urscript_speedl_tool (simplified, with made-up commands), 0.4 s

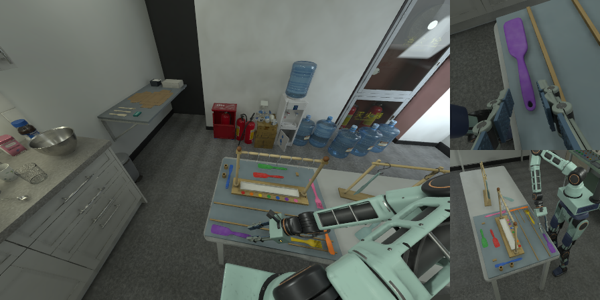R 129 775 263, -65 75 13, 20 0 98, 37. Base. Camera 1597, 0 67 74, 100 0 0

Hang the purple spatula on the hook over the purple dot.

speedl(in_tool([0.000, -0.001, 0.069, 0.00, 0.00, 0.00]), a=5)
rq_move(187)
set_base([0.000, 0.000, 0.000])
